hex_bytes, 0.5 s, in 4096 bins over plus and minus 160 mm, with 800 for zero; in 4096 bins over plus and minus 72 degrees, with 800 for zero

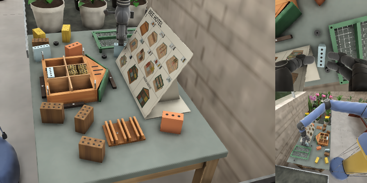R -31 672 1289, -1 100 -3, -2 3 100, 34, tips 0 -29 158, 15 27 160, -15 27 160. Base. Camera 754, 4 60 80, 100 -7 0

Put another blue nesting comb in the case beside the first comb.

83D82286C800800800C70800800800800800800800800800800800800
